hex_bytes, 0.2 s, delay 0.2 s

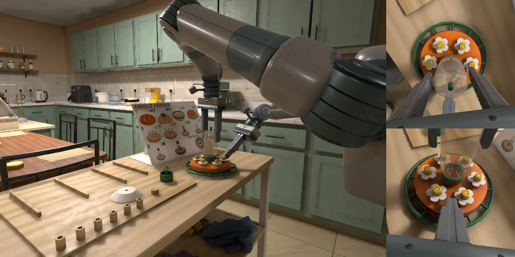R 141 285 972, -66 70 -27, -38 -1 93, 0. L 74 197 941, 0 100 0, -57 0 83, 69. Base. Camera 1154, 0 17 99, 100 0 0

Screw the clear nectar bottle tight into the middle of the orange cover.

800800800800800800FFF7FE7F98068058007F8962800800800
